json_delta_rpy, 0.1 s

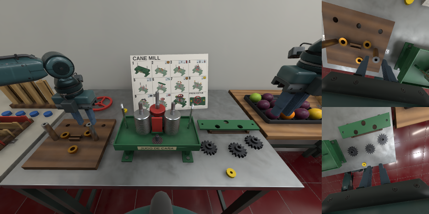R 383 -336 211, 0 0 -100, -1 -100 0, 21. L 449 275 107, 0 -1 -100, 0 -100 1, 37. Base. Head 0 38. Camera 116 0 432, 79 0 -61, 0 -100 0

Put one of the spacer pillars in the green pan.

{"left": {"position": {"x": 0.0, "y": -0.4, "z": -8.3}}}
